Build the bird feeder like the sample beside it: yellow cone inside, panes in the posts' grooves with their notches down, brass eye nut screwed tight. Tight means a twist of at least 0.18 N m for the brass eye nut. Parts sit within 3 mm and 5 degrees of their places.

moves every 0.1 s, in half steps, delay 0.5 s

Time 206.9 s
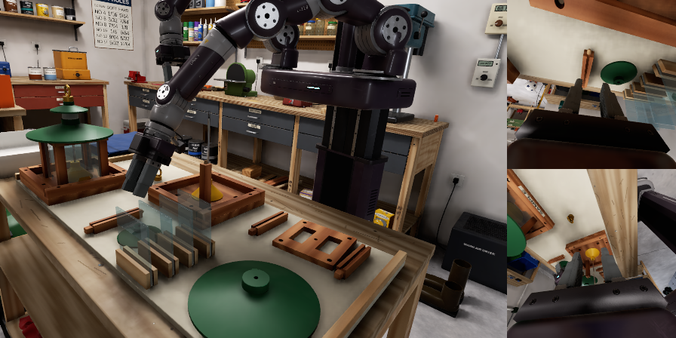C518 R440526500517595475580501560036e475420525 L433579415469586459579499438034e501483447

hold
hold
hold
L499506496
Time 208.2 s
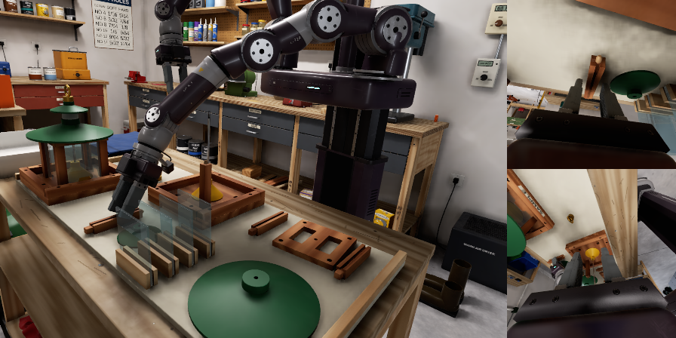C518 R440526500517595475580501560036e475420525 L428590411468586460578499438034e500499445

hold
hold
hold
hold
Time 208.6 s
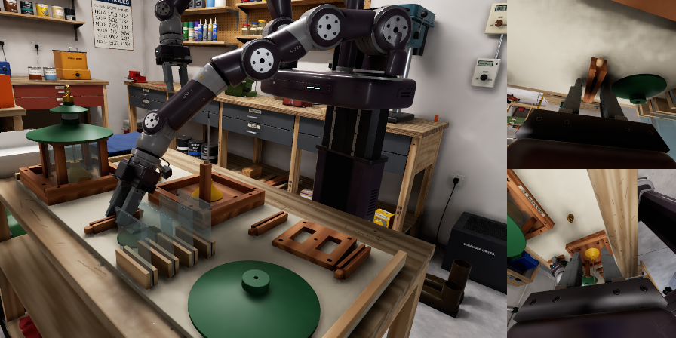C518 R440526500517595475580501560036e475420525 L427591410467585459578500438034e501500444

hold
L507488505
L512474510503498500500
L525458518511492498500
L539442522520484495500
L557426524535472487500
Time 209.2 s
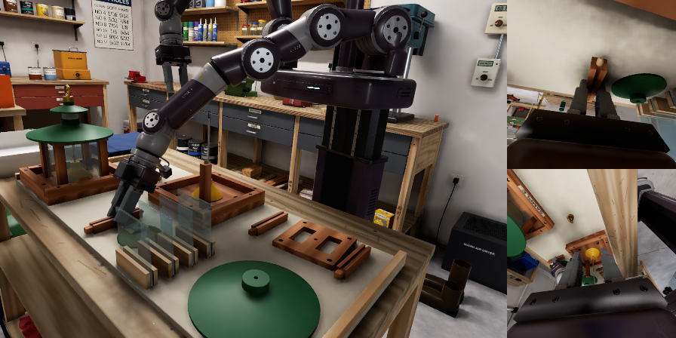C518 R440526500517595475580501560036e475420525 L427591410468586460578500438019e501500444

L571416524548460481500
L577410525551450478500
R503498497 L577412525548444478500
R510498491 L575418523538442482500
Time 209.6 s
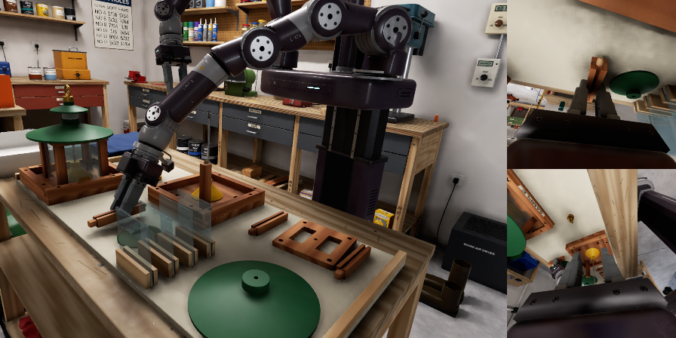C518 R440526500518595475580501560036e475420525 L430585413469588463581503441019e500485444

R521498478 L576422520530442489500
R537496455 L576428520533442500500
R554494434 L577434525539444513500
R568492414 L581448526549448521500
